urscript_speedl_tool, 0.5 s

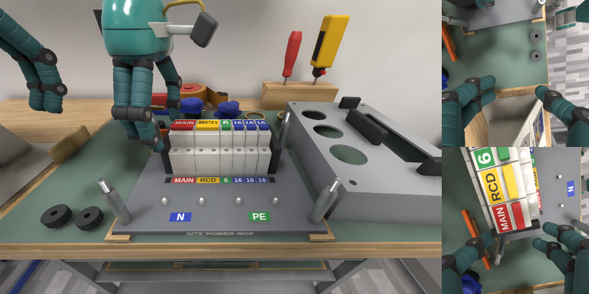R -86 123 218, -1 100 0, -18 -1 -98, 59, tips 0 -39 145, 12 43 146, -12 30 146. L -221 76 160, -2 100 4, -21 4 -98, 52, tips 0 35 145, 12 -34 147, -12 -34 147. Base. Head 0 37. Camera 215, 0 60 80, 100 0 0

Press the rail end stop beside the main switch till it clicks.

speedl(in_tool([-0.002, 0.001, -0.004, 0.01, 0.00, 0.02]), a=5) # right
rq_move(168) # right
set_thumb([0.000, 0.008, 0.000]) # right
set_index([0.000, -0.023, 0.000]) # right
set_middle([0.000, -0.002, -0.001]) # right
speedl(in_tool([0.000, 0.000, 0.000, 0.00, 0.00, 0.00]), a=5) # left
rq_move(150) # left
set_thumb([0.000, 0.000, 0.000]) # left
set_index([0.000, 0.000, 0.000]) # left
set_middle([0.000, 0.000, 0.000]) # left
set_base([0.000, 0.000, 0.000])
set_head([0.00, 0.00])
